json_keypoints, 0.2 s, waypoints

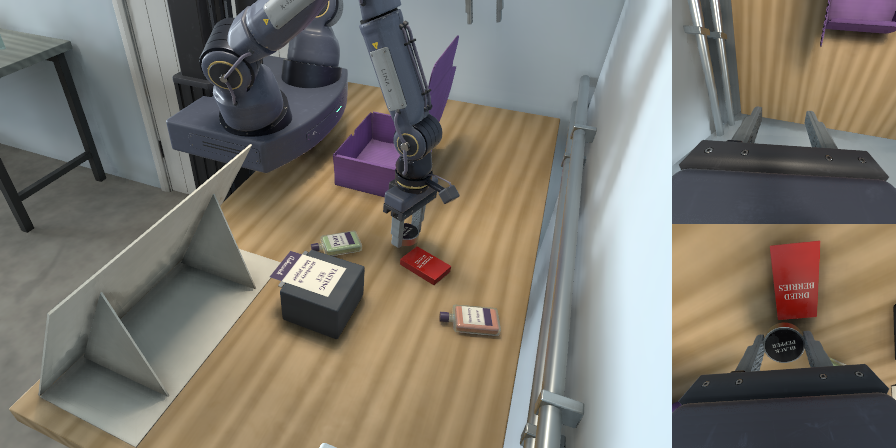R 464 -241 809, 0 0 -100, -35 -94 0, 53. L 463 328 1087, 19 0 -98, -98 -1 -19, 60. Base. Camera 649 -1019 1459, -32 72 -62, 91 41 0
{"right": {"points": [464.1, -241.6, 929.1, 476.9, -207.3, 809.1, 451.3, -275.6, 809.0]}, "left": {"points": [440.1, 327.7, 1204.4, 423.2, 327.4, 1079.0, 501.9, 327.8, 1094.0]}, "base": [0.0, 0.0, 0.000]}

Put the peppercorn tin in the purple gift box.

{"right": {"points": [461.8, -243.7, 988.5, 473.5, -212.2, 868.6, 449.9, -275.0, 868.5]}, "left": {"points": [439.8, 327.8, 1204.4, 422.9, 327.4, 1079.1, 501.6, 327.9, 1094.0]}, "base": [-0.1, 0.0, 0.000]}
